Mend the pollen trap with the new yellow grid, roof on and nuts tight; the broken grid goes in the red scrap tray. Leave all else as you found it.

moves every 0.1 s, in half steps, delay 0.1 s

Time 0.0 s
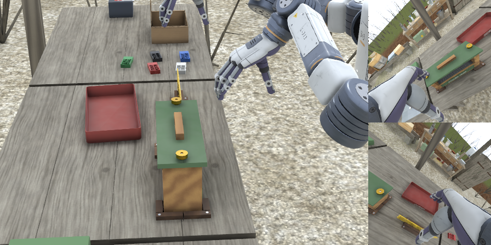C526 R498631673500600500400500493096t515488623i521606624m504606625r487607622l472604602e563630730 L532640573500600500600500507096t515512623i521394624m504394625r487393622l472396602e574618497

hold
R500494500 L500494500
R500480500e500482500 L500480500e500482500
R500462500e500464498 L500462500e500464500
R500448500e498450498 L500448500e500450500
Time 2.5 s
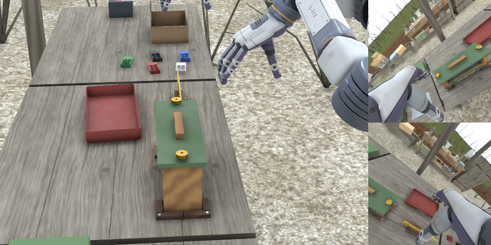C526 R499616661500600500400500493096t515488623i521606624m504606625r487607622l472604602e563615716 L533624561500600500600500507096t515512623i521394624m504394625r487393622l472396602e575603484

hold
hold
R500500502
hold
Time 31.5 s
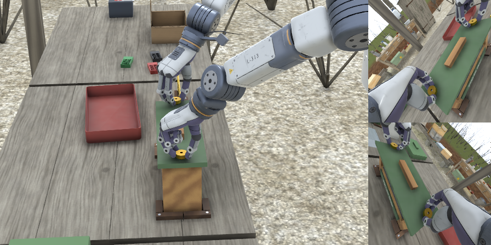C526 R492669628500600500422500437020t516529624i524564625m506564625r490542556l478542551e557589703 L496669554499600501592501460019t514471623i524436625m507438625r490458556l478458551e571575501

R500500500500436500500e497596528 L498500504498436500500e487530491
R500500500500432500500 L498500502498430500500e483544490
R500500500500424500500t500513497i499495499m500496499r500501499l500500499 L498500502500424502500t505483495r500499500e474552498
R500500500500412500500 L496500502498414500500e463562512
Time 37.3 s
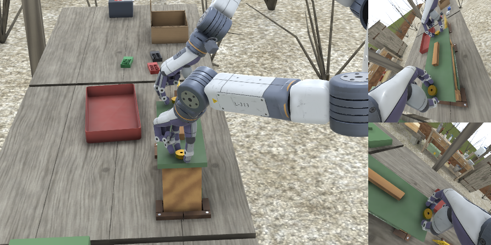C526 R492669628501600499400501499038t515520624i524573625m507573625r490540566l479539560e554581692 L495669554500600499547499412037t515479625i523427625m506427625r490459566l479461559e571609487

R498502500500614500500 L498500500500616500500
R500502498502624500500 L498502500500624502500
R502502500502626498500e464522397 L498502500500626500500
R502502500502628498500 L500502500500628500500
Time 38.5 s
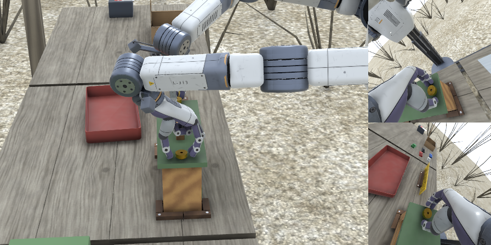C526 R492669628499600500525501597038t515520624i524573625m507573625r490540566l479539560e541598659 L496669555500600501403501477037t515479625i523427625m506427625r490459566l479461559e548613540

R500500500500536500500 L500500500500536500500
R502500500500536500500 L502498498500536500500e501482528
R500500500500536500500e498514480 L504502498500538500500e499480512
R500500500500532500500 L504500500498532500500e503486492
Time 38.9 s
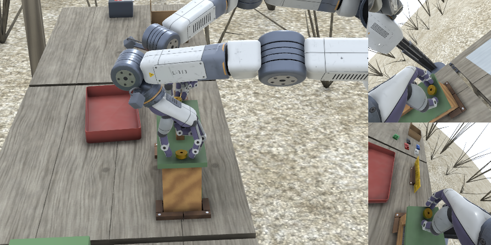C526 R492669628499600500547500588038t515520624i524573625m507573625r490540566l479539560e540602656 L495669555500600501400500501037t515479625i523427625m506427625r490459566l479461559e548610545

L502500500500520502500
R500500498500506500500
hold
hold
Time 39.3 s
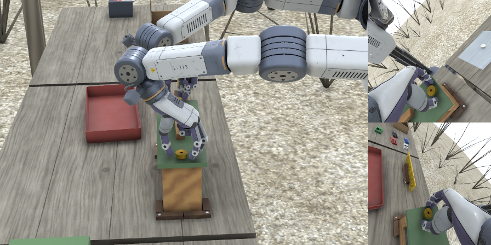C526 R492669628499600500560500580038t515520624i524573625m507573625r490540566l479539560e540603654 L496669555499600501401499517037t515479625i523427625m506427625r490459566l479461559e548607544

R500502502
hold
Rt500509500i500490500m500491500 L500500500500498498500t500490500i500509500m500509500
R500500500500496500500t500512500i500488500m500489500 L498500500500494498500t500488500i500511500m500512500
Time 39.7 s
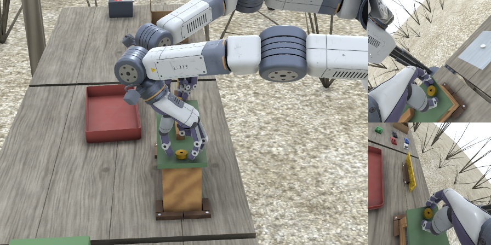C526 R492669628499600500560501580038t515520624i524573625m507573625r490540566l479539560e540603654 L496669555499600501401499516037t515479625i523427625m506427625r490459566l479461559e548607544

R500500500500488500500t500512500i500488500m500489500 L498502500500488498500t500488500i500511500m500512500e501508516
R500500500500474500500t500503499i499498499m500500499 L496500500500476500500t500497499i500500499m500500499e500504518
R500500500502458500500t501509497i499497498m499498498r500500498l500500498 L496500500500458500500t501490496i499503498m500502497r500500498l500500498
R498500500502436500500t501517494i498493497m499494497r500500497 L494500501500436500500t502482493i498506497m499506496r500500497
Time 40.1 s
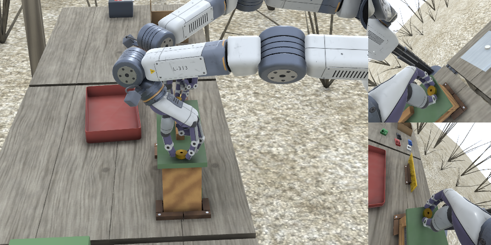C526 R492669628499600500553501585022t515527625i525564626m507564626r490540566l479539560e540602655 L496669555500600501400500509021t515472625i524435626m506435626r490459566l479461559e548609546

R498498500502416500500t501519494i499491497m499493497l501500497 L496500498500414498500i498509498m499508497l501500497
R500498502500394500500i498490497m500492497r500500497e511450551 L498500498500394498500t503484495i499511497m500508497r500500497
R500498502502382500500r500500497l501501497 L500500500500382500500i499512497r500500497l501499498e522460351
R500498502502376500500 L500500500502376500500l500500498e544472321
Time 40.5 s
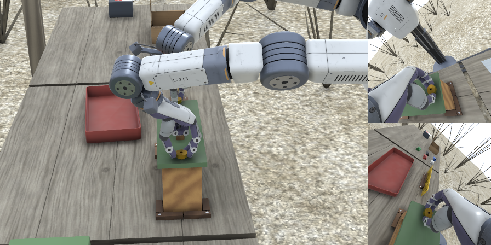C526 R492669628499600500504500600019t516530624i524563625m505564624r491540563l479539557e542596662 L495669555501600500409501458019t514468623i524433625m506435624r490460563l479461556e548609538

R500498502502374500500t500518494r499500497l500500498 L500498500502374502500r500500497l500500498e561496314
R498498502500376498500m500493498l500500498 L500498500502374502500e571506335
R498498502500376498500r500500497l500500498 L498496502500374502500m499507498r500499497l500499498
R498498502500374500500e538494605 L498496502500372502500
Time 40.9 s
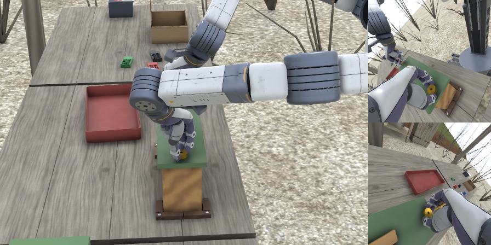C526 R492669628499600501429499571019t516529624i523563625m505563624r490540560l479540554e546587677 L495669554501600501469501405019t515469624i524434625m507436624r490460560l479461554e558606506

R500500502500378500500r500501498l500501498 L498498504502378502500
R500500502500392500500e537528597 L498498504502392502500i498510497m500505498r500499498l500499498
R498500502500406500500 L498498504502404502500
R496500502498420500500t499517495m501492497r500501499l500501499 L496498504500418500500
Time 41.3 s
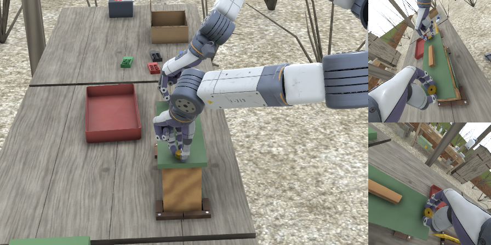C526 R492669628500600501400500499019t516530624i524564625m505564625r490541557l479541552e553588696 L495669554500600501546501411018t515470624i524436625m506438624r490459558l479459552e570597490

R496500502498436500500t498514496i499492498m501493497 L496498504500434500500t503481494m500504499r499499499l500499500e499392558
R498500502498450500500t498511497i499494498m501495498r500501499 L496498502500450500500e494410565
R498500502500456500500r499501499 L496498502500456502500e497440549
R498500502500458500500 L496500502500458500500e497468530
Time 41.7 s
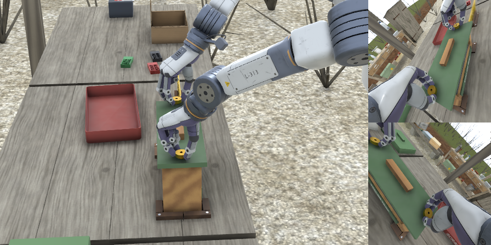C526 R492669628499600501409499458019t515529624i524563625m506564625r490542556l478542551e557592704 L496669554500600501579501438019t514470624i524436625m506437624r490458556l478458551e571578498

R498500502500458500500i499494499r500501500 L496500502500458500500e496482522
R496500500500454500500 L494500503498452500500e493494515
R496500500500442500500t499513497m500494498r500501500e498562518 L494500503498442500500e490514501
R498500500500434500500t499515496i499493498m500493498e496588518 L494498503498434502500e485534491
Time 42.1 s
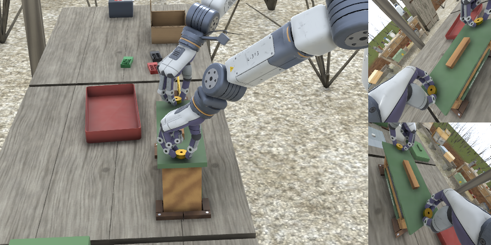C526 R492669628499600500427500432020t515529624i524563625m506564625r490543556l478542551e558594706 L496669554500600501594501466018t514470624i524436625m506437624r490457556l478458551e571574502

R498500502500428500500t500519494i499492497m500492497 L492498503498428502500e479546492
R498500502500418500500 L492500503498418500500e470556503
R500500500500408500500 L494500501498408500500e460556522
R500502500500398500500t501517494m500491496 L494500501498398500500
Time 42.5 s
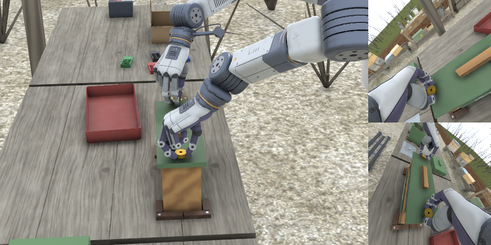C526 R492669628499600500465500406019t514530624i525563625m506564625r490543556l478542551e556608707 L495669555499600501599501512019t514470624i524436625m506437624r490457556l478458551e568581501

R500502500500386500500 L494498501498386500500
R500502498502376500500 L494498501498376498500t506481494e445516598
R500502498502372500500 L494500501498372498500
R500500498502372500500 L494500499498372498500e453536599
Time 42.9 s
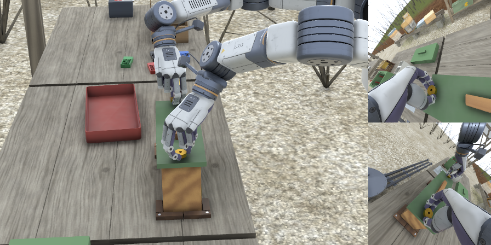C526 R492669628499600499536500407019t513529624i524562625m506564624r490543556l478542551e547616693 L495669555499600500567500574019t514470624i524436625m506437624r490457556l478458551e559587512

R500502500502374500500 L496500498498374500500
R502500498502384500500t502519494 L496500500498382498500
R502502498504406500500e490482388 L496500498498404498500e478544562
R502502498504424500500i498494499m500494498e496464412 L498500498500424498500e485528552
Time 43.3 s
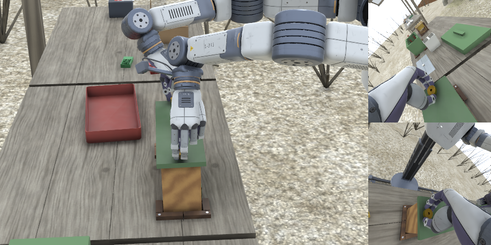C526 R492669628499600498589500455019t514528624i524561624m506563624r490543556l478542551e540616667 L495669555499600499500501600019t514470624i524436625m506437624r490457556l478458551e551595529

R500500498504432502500e501456426 L498498498500434500500
R500500500504436502500e503460442 L498498498500436500500
R498500500502436502500 L496498498500436500500
R500500500502446500500 L496500498500446498500
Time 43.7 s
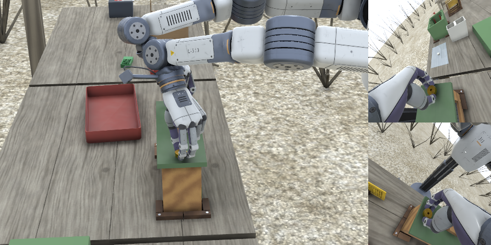C526 R492669628500600499600500508019t516528624i524562625m506563624r490543556l478542551e540610652 L495669555500600499447501585019t514470624i524435625m506436625r490457556l478458551e549600537

R500500500502468500500 L496498496500468498500t508482494i498510497
hold
L498498496
hold
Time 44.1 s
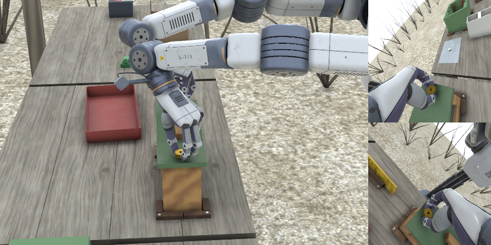C526 R492669628501600499595499532019t516529624i524563625m506563624r490543556l478542551e540608649 L495669555501600499428502570019t514469624i523435625m506436625r490457556l478458551e548604540

R500500498500500500500 L500500498
hold
Rt498519494i498492497
Lt505484495
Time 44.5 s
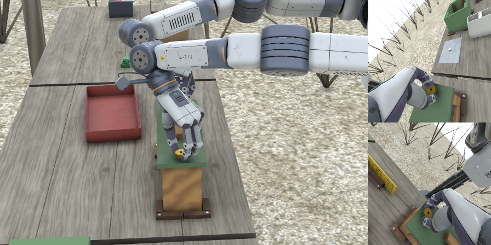C526 R492669628501600498595499532019t516529624i524563625m506563624r490543556l478542551e540608649 L495669555501600499428502570019t515469624i523434625m506436625r490457556l478458551e548604540

Rt498517495 Lt505485496
R500500498502502502500t499508498i499496499m500497499 L498500496500502500500t502493498i499505499m500503499
R500500500504508502500t500499500i500500501m500501500 L496498496502506500500t500501500i500499500m500499500
R498502500504518502500t500498500i500503500m500503500e502498500 L496498496502518500500t500502500i500497500m500497500
R498502500504530502500t500496500i500504500m500505500 L498498496502532500500t501504500i500496500m500495500
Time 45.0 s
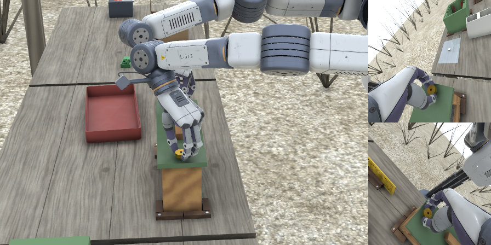C526 R492669628501600499596499529022t516527624i524564626m506564625r490543556l478542551e540608649 L495669555501600499430501571021t515470624i523433625m506435625r490457556l478458551e548604540

R498502502502552502500t499493500i500509499m500508500r500499502l500499501 L500500498502552500500t500508500i500493500m500494500r500502502l500501501
R498502502502572502500t499494500i500509499r500500504l501498505e497516549 L500500500502572498500t500509500i500496500m500494500r500502506l501502505
R498500504502594500500i500505500r500499504l500499504 L500500504500594498500t500506500m500496500r500500505l500501503e516456456
R498500504502610500500r500497505l501498504 L500498504500610500500t500502500r500500503l501502505
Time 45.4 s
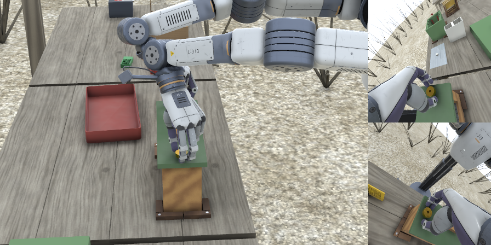C526 R492669627500600500600500493037t516521624i524573625m506571625r490543559l478540554e540609653 L495669555501600500461500592036t515478624i523427625m506427625r490459560l478460554e549599535

R498498504500624500500r500497504l501498503 L502498500502622500500r500500502l501501504e528442431
R502498502500626500500r500499504l501499503e525488656 L502500500502624498500r500500502
R502498500500626500500m500501501r500501503e539496655 L502500500502624498500r500500502
R500498500500626500500r500500502 L502500502502624500500r500500502l500500502
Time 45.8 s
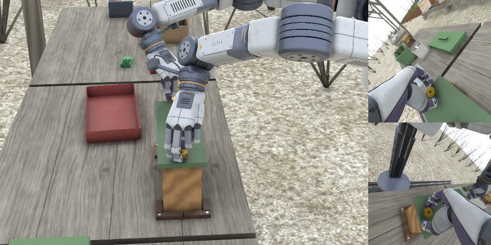C526 R492669628501600501572500431038t515520624i524573625m506572625r490540563l479538557e542608676 L495669555501600500529500596037t515479624i523427625m506427625r490459563l479461558e554589523

R498498500500626500500r500500502l500500501 L502500500502626500500r500500502e549484401
R500498500498626502500l500500501 L502502500502624500500
R502500500498614502500e549440570 L502500498502612500500r500501501e549528403
R504500500498598502500l500500501 L500500498502596500500r500501501
